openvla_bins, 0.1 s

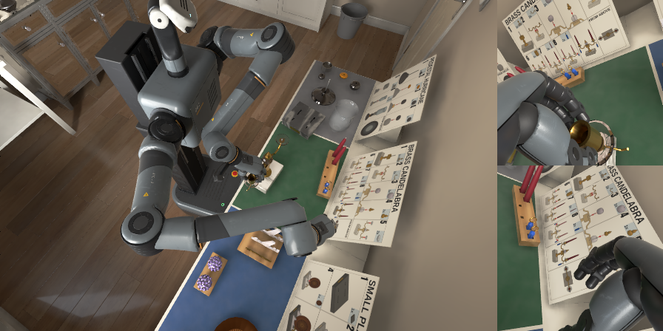R 205 209 762, 0 46 89, 89 -40 21, 60, tips 16 8 124, 27 85 124, 6 85 125, -13 40 66. L 12 46 881, 1 44 90, -100 -2 2, 25, tips 16 -25 123, 25 -68 124, 6 -64 125, -13 -40 67. Base. Camera 996, 0 -45 -89

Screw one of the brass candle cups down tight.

128 128 128 128 128 128 160 128 128 128 128 128 128 128 128 128 128 128 128 128 127 128 128 143 162 21 128 124 128 128 130 128 128 130 128 128 128 126 128 128 128
